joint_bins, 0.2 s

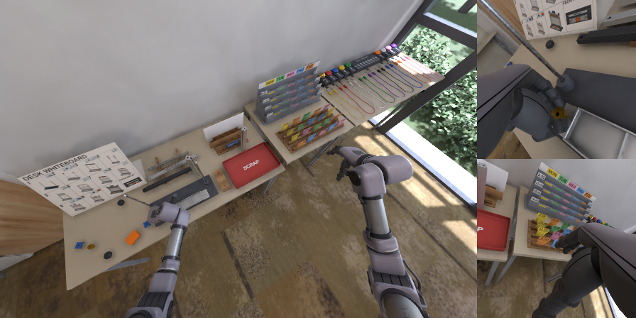R joints 8 35 117 30 -84 15, 500 -400 352, 0 0 -100, 100 0 0, 96, tips 15 -12 123, 26 105 124, 5 106 125, -16 106 122, -40 102 103. L joints -6 4 77 -35 -72 97, 350 405 48, -1 0 -100, -8 -100 0, 18, tips 16 -31 124, 22 -63 125, 5 -64 125, -12 -42 56, -28 -39 52. Torso joints 597. Base. Head 0 63. Camera 223 0 950, 45 0 -89, 0 -100 0

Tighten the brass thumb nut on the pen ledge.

128 128 128 128 128 128 255 128 128 128 128 128 128 128 128 128 128 128 128 128 128 128 106 139 146 142 180 62 8 128 130 129 128 128 128 128 127 128 128 128 128 128 127 127 128 128 128 128 128 128
